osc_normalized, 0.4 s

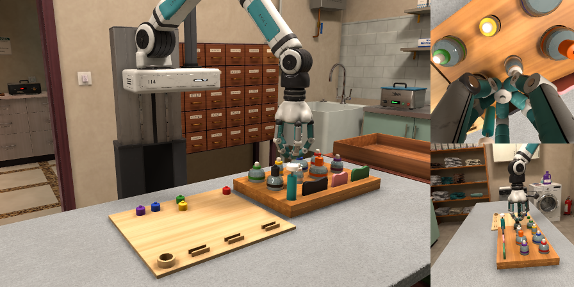R 580 237 127, 0 -1 -100, 97 23 0, 19, tips 0 -15 146, 16 -5 146, 11 15 146, -11 15 147, -17 -5 146. Base. Camera 1358 -375 382, -88 42 -23, 43 90 -1

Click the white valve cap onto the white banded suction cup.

[0.001, 0.131, -0.037, 0.000, 0.000, 0.000, 0.95, 0.000, 0.000, 0.000, 0.000, 0.000, 0.000, 0.000, 0.000, 0.000, 0.003, -0.006, -0.003, -0.007, 0.003, 0.007, 0.000, 0.000, 0.000]
